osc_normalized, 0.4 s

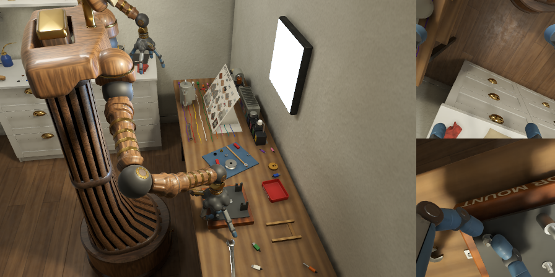R 404 -557 868, 0 0 -100, 95 30 0, 19, tips 0 -18 163, 146 0 158, 4 20 164, -145 0 159. L 328 530 1127, 0 0 -100, -48 -87 0, 195, tips 0 110 179, 110 0 179, 0 -110 179, -110 0 179. Base. Camera 16 -1461 2166, 27 72 -64, 94 -33 2

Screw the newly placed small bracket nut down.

[0.180, 0.040, -0.010, 0.000, 0.000, 0.000, 0.83, 0.000, 0.000, 0.000, 0.000, 0.000, 0.000, -0.006, 0.002, -0.005, 0.000, 0.000, 0.000, 0.011, -0.006, 0.000, 0.000, 0.000, 0.000, -1.00, 0.000, 0.000, 0.000, 0.000, 0.000, 0.000, 0.000, 0.000, 0.000, 0.000, 0.000, 0.000, 0.000, 0.002, -0.002]
